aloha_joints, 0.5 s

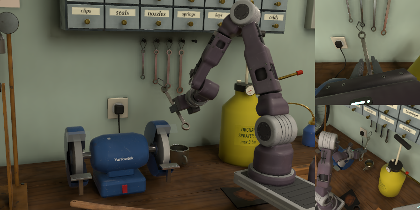R joints 2 22 33 138 49 -54 139, 556 36 234, 89 -12 -44, -4 -98 19, 28. Camera -569 754 555, 85 -48 -23, -49 -87 3
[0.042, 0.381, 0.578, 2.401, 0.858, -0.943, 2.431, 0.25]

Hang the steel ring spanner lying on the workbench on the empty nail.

[0.058, 0.259, 0.554, 2.418, 0.832, -1.138, 2.509, 0.00]
